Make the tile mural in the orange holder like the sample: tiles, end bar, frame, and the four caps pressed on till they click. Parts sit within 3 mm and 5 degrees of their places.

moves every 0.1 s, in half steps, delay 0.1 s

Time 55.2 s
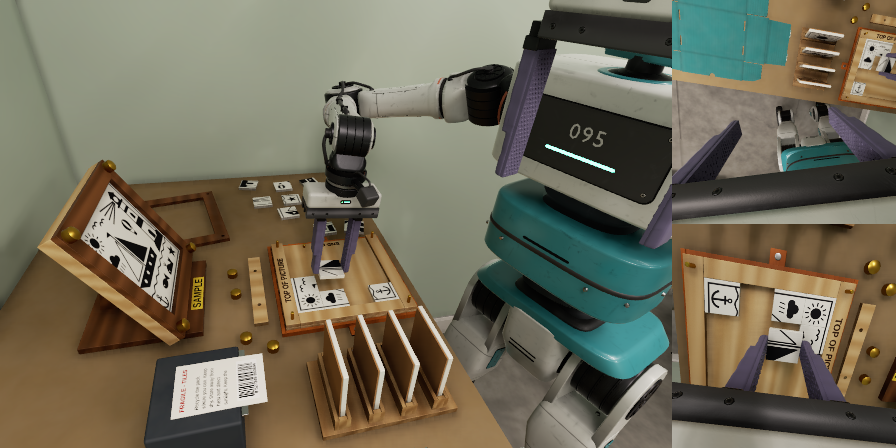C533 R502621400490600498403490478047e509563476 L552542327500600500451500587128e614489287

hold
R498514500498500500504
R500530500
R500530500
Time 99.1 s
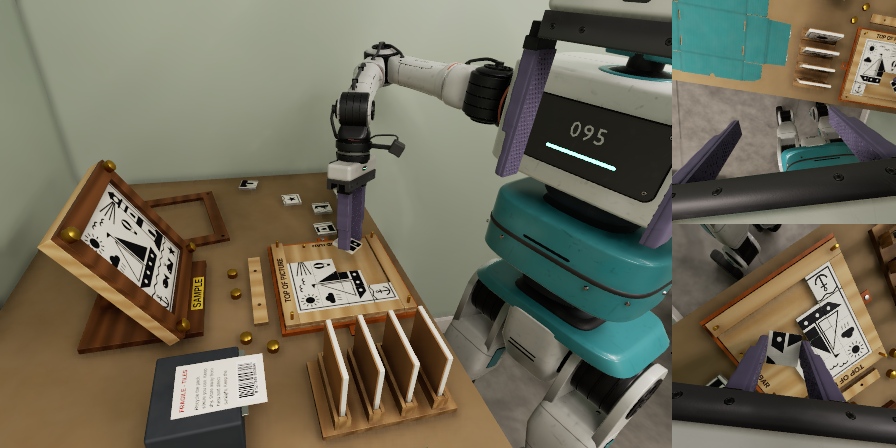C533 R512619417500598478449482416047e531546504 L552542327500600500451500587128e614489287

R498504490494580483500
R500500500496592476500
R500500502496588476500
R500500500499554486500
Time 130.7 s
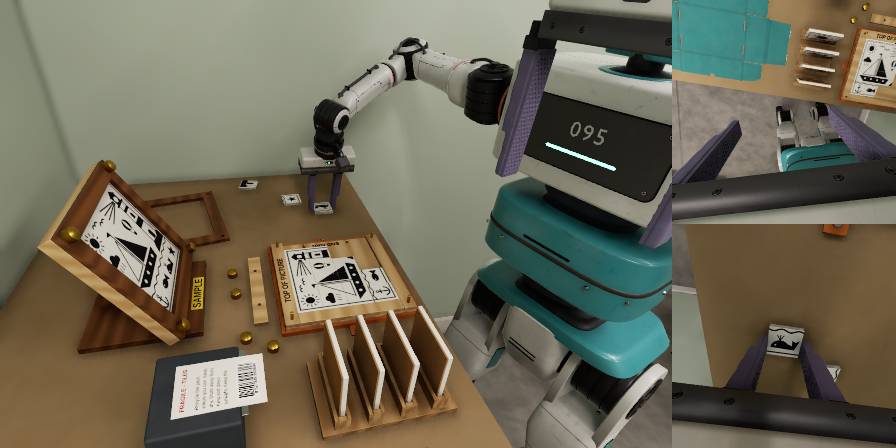C533 R498631479495597523402500478047e552543514 L552542327500600500451500587128e614489287

R510460475497514495500
R522454449494526491500
R530454431491530490500
R531458420491530488500
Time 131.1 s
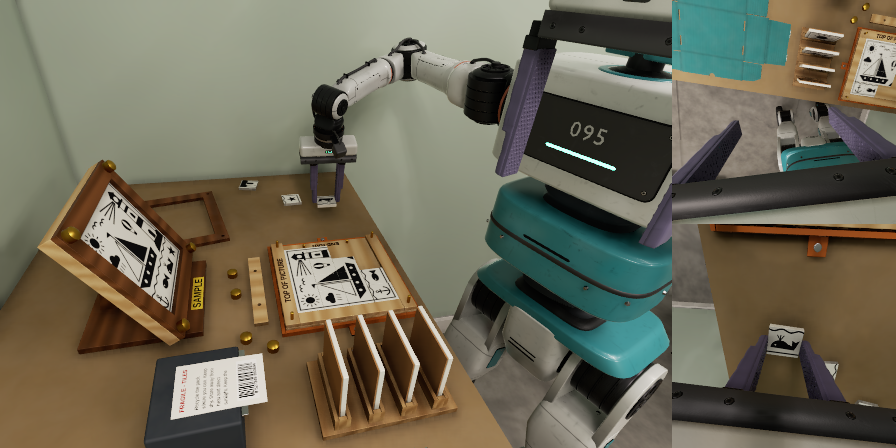C533 R501622471501598520400503491047e550544514 L552542327500600500451500587128e614489287

R534472415492530485500
R537488410494530485500
R537498408495532487500
R538500406497532486500
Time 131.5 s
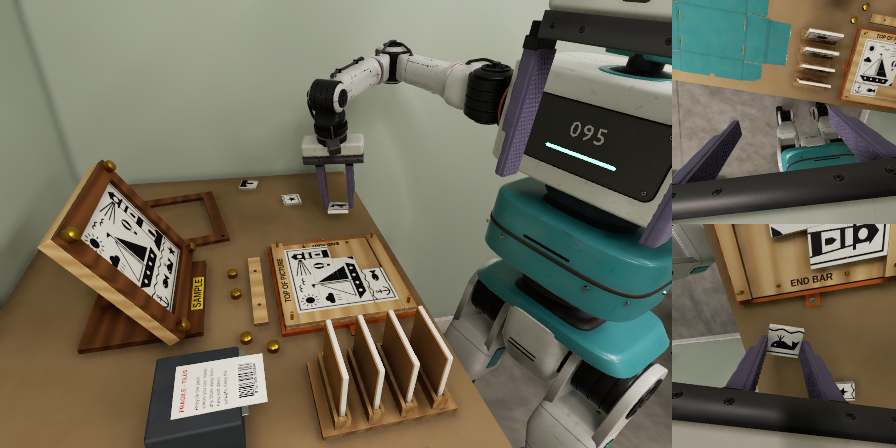C533 R509617452515598513402513514047e539545509 L552542327500600500451500587128e614489287

R538500406496530484500
R537500408496530484500e444502457 Le500500500
R537502408496532484500
R535504411498532484500
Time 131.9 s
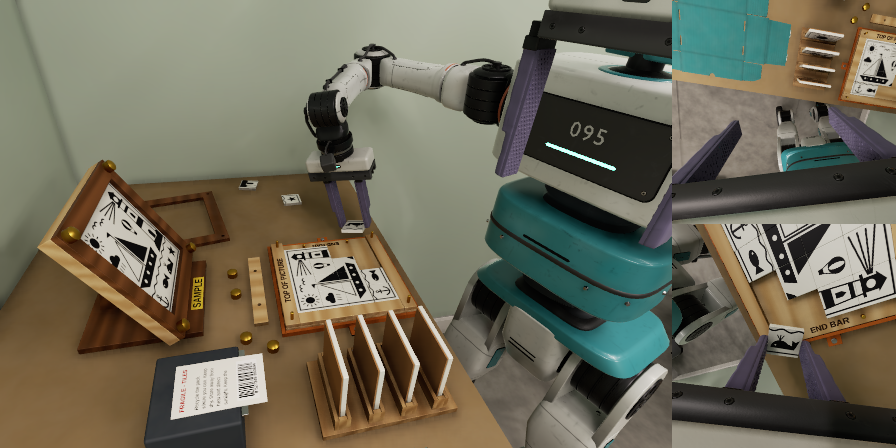C533 R517617432528596507410524536047e525546499 L552542327500600500451500587128e614489287

R531512426500530484500
R523518445502534485500
R513514470516556492500
R504506491532580496500
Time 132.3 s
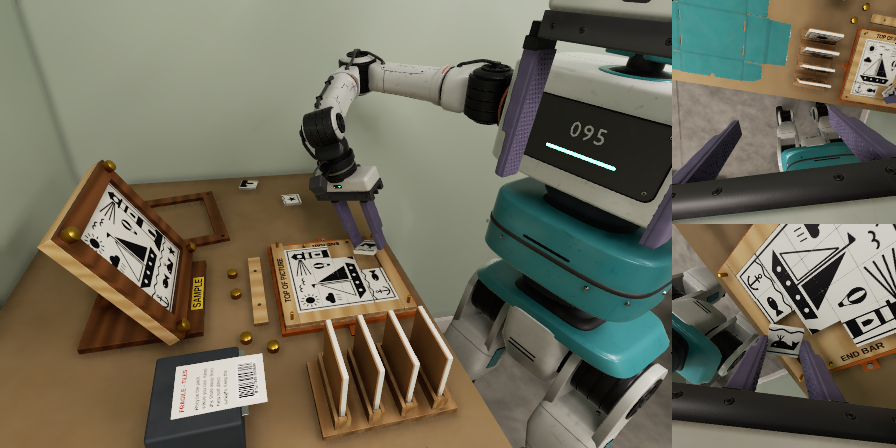C533 R523619418540592500426532559047e516548490 L552542327500600500451500587128e614489287

R500500498539592500500
R500500500537588501500e500490502
R498500500523554500500
hold
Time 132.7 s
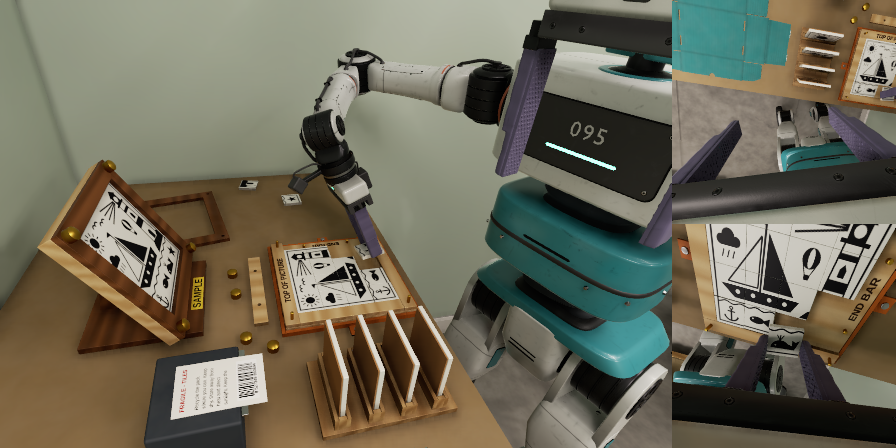C533 R523620417540592499477511597047e516548489 L552542327500600500451500587128e614489287

hold
R500500500500500500500
hold
R500502500500500500504
R500516500
R498530500
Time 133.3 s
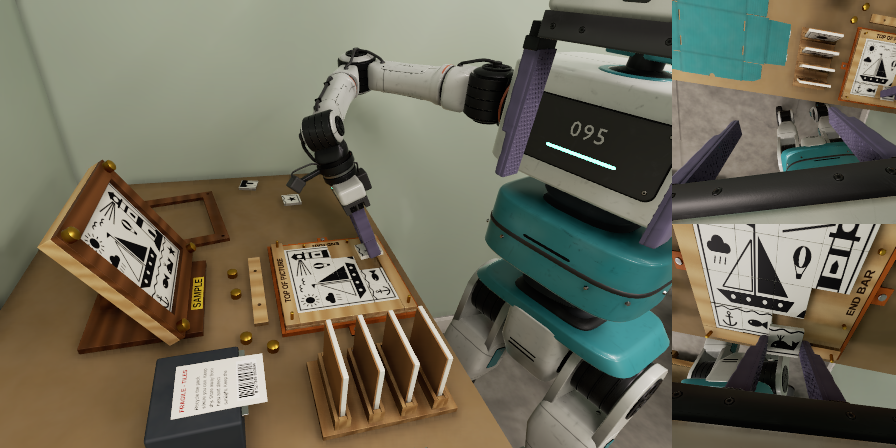C533 R523620417540592499480510598047e516547489 L552542327500600500451500587128e614489287

R498530500
R500522500
R498514500
R496506499500500502500
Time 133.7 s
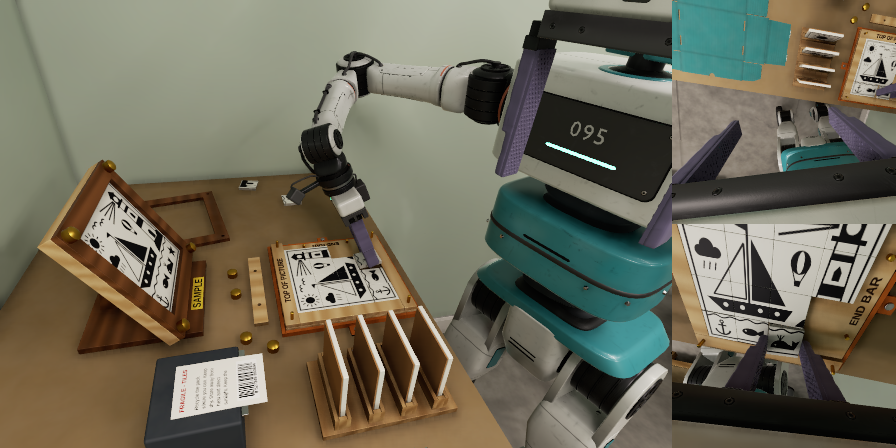C533 R523626417540592499480510597047e515549489 L552542327500600500451500587128e614489287

R498504499498500509500
R498506499496500517500
R498506500495500522500
R498504500495500520500
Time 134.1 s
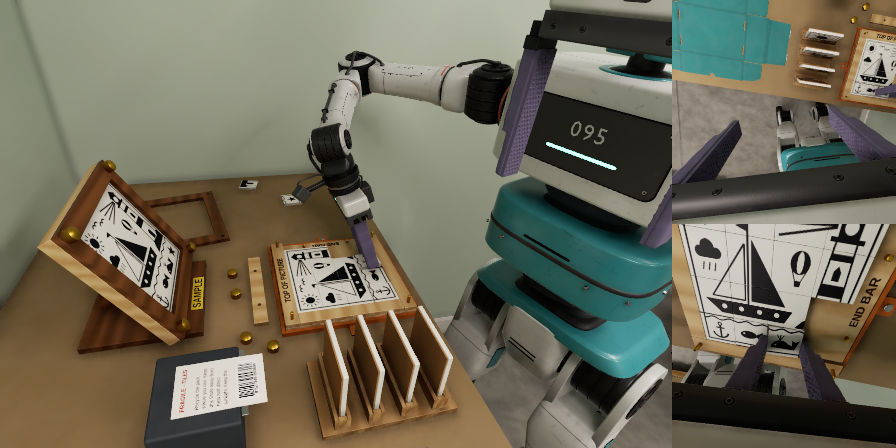C533 R523627417532595498479509597047e516549490 L552542327500600500451500587128e614489287

R498502499497500511500
R498500499499500504510
R498500499500500500506
hold
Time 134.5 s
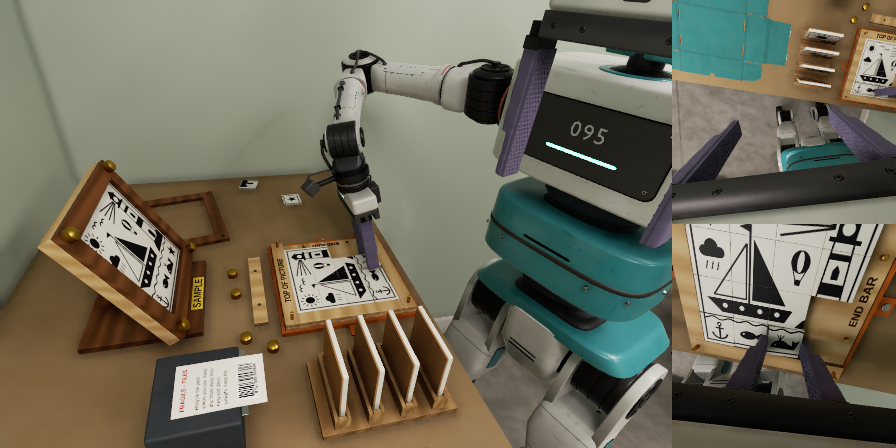C533 R523628417525597496478509597048e518549492 L552542327500600500451500587128e614489287

hold
hold
hold
hold
R501500496
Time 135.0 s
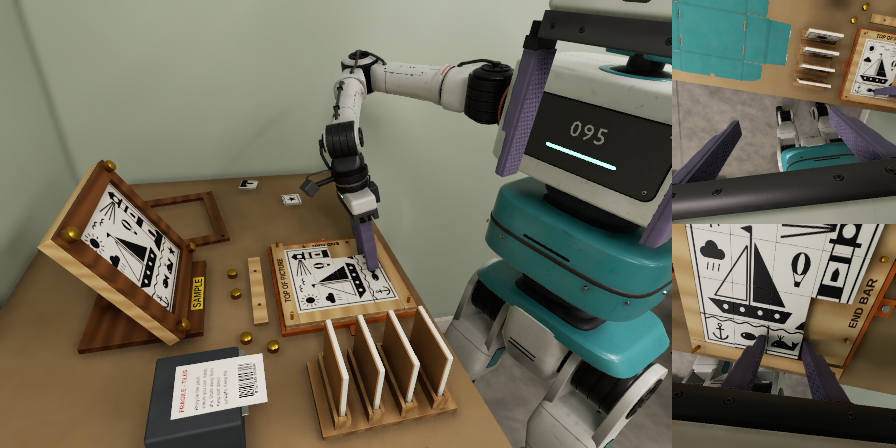C533 R523628417525597496478510597053e518549492 L552542327500600500451500587128e614489287

R502500491
R500500492
hold
hold
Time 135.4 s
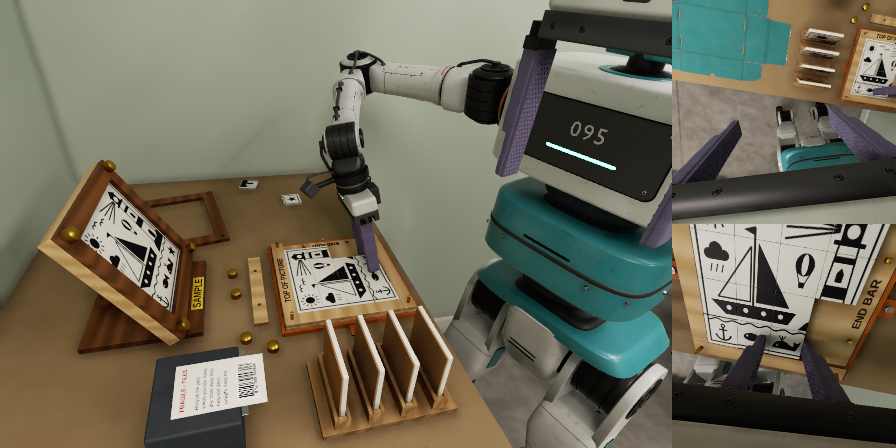C533 R523628416525597496478509597053e517549491 L552542327500600500451500587128e614489287

R500484502
R498468509500502502506
R479464530507514502500
R456470554511526503500
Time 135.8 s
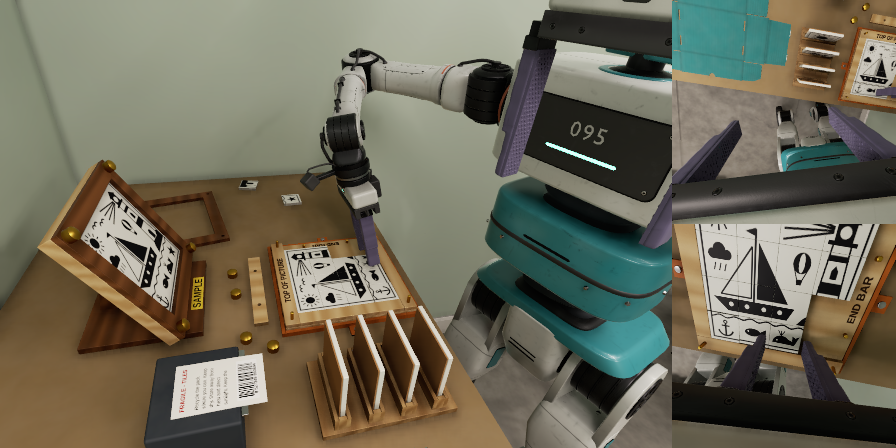C533 R522623417524597496480509598053e518548492 L552542327500600500451500587128e614489287

R442482571514532505500
R433494579516532506500
R432500583516532506500
R432502583514532507500
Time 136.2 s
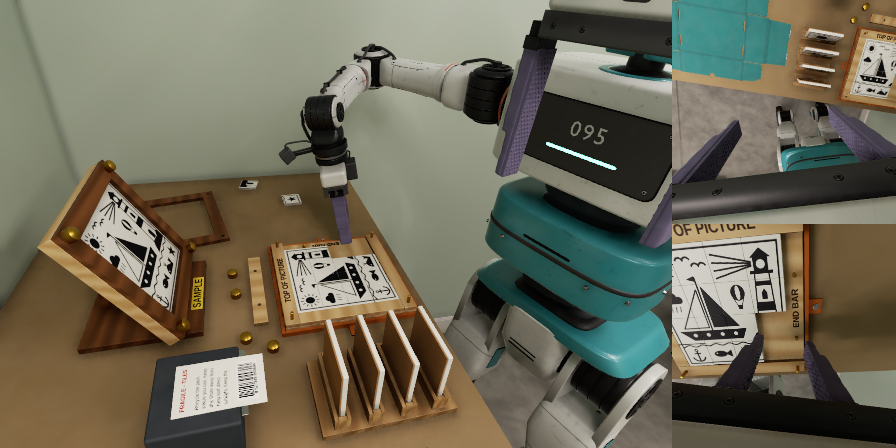C533 R509620433521598501504498600059e525546499 L552542327500600500451500587128e614489287

R430500584514532507500
R432500583514532507500
R432500583513532509500
R432500583513532511500
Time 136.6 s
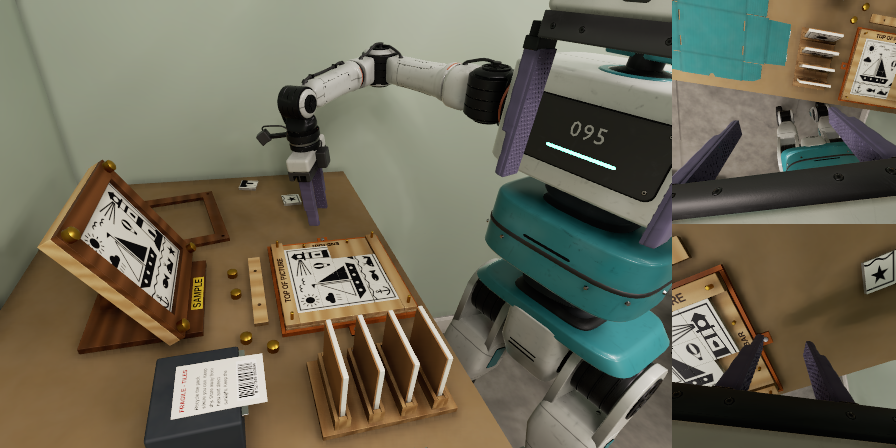C533 R494620451517598506529489595059e531546503 L552542327500600500451500587128e614489287

R432500583513532511500
R432502581513532509500
R430500582513532509500
R430500582511532512500
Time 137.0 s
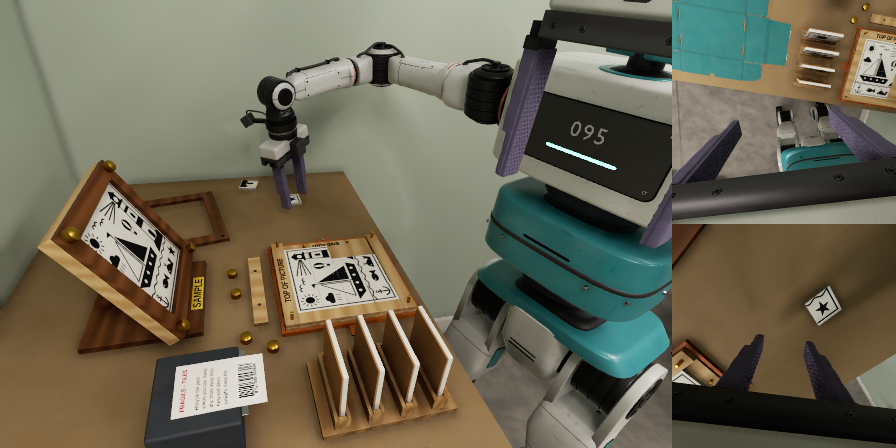C533 R479620469513599511552484584059e532546505 L552542327500600500451500587128e614489287

R432500581512532514500
R432500581512532514500
R430500582510532514500
R430500582510532514500e472496478 Le502500500
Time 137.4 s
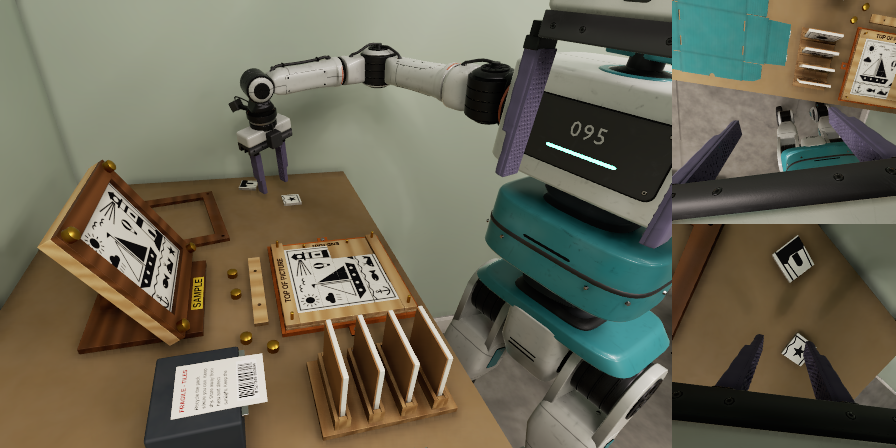C533 R464620488508598516572483567059e529546503 L552542327500600500451500587128e614489287

R430502582510532514500
R429504578510532514500
R442516564510532514500
R456522548508536516500
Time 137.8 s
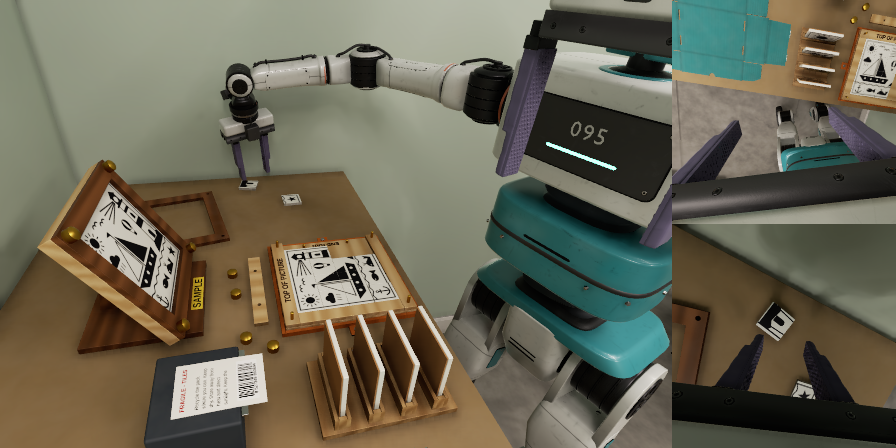C533 R449621505504598521588487545059e522546496 L552542327500600500451500587128e614489287

R474514527507560521500
R489504507503578522500
R497500497502554516500
hold
